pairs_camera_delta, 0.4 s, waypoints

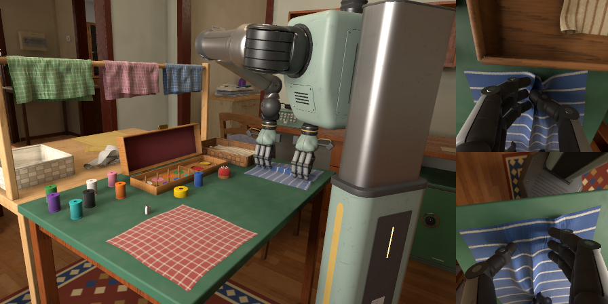R 287 76 1134, -5 97 25, -58 17 -79, 52, tips 0 -35 145, 23 35 146, 0 34 146, -23 35 146. L 153 49 1226, -5 97 25, 59 -17 79, 0, tips 0 5 142, 23 -11 145, 0 -13 145, -23 -6 145. Base. Camera 389, 4 -96 -27

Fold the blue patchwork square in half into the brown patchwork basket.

R: position x=+1 y=+7 z=+2 grip=+3 thumb thumb_x=+0 thumb_y=-1 thumb_z=+0 index index_x=+0 index_y=+0 index_z=+0 middle middle_x=+0 middle_y=+1 middle_z=+0 ring ring_x=+0 ring_y=+0 ring_z=+0 | L: position x=+0 y=+3 z=+1 rotation rx=+0.1 ry=+0.0 rz=-0.2 grip=-1 thumb thumb_x=+0 thumb_y=-5 thumb_z=-2 index index_x=+0 index_y=+1 index_z=+0 middle middle_x=+0 middle_y=+6 middle_z=-1 ring ring_x=+0 ring_y=+1 ring_z=-1
